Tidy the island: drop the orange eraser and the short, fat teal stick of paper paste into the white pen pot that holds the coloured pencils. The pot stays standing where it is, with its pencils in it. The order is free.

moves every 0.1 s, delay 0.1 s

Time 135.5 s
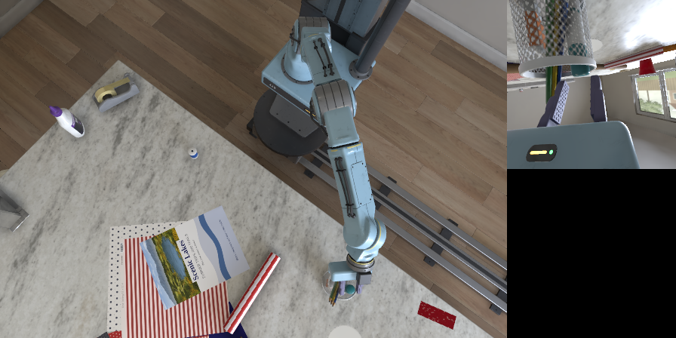C575 R577750231506569427600500508036e555697346

R499481511
R498469521e492471519
R497461530
R496460539
R497465545
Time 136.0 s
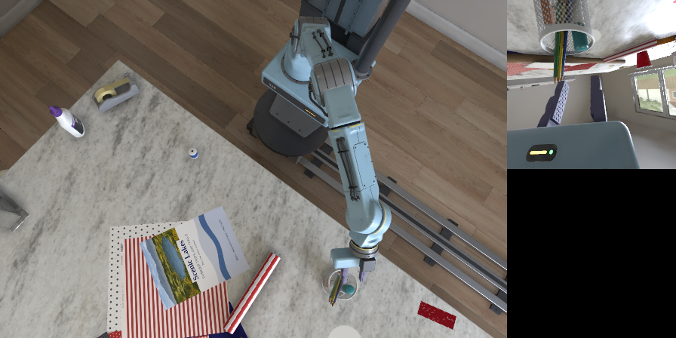C575 R576736242506568427600500508036e552686354

R497474541
R497481532
R498489520
R500496509
hold
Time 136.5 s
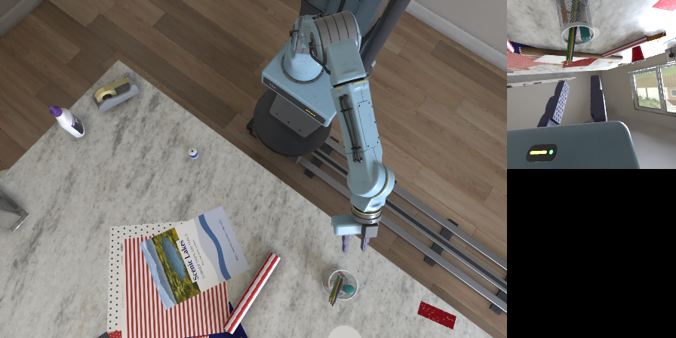C575 R574724259506568427600500508036e551669372

hold
hold
hold
hold
hold
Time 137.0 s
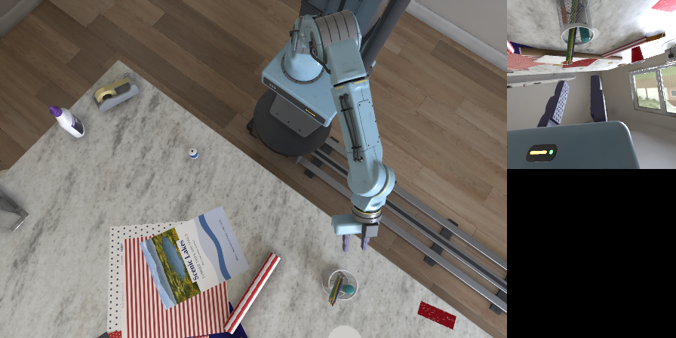C575 R575725259506569427600500508036e551669372

hold
hold
hold
hold
hold
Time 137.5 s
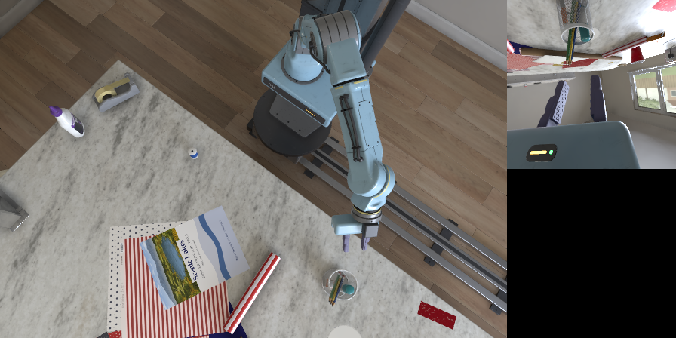C575 R575725259506569427600500508036e551669372

done
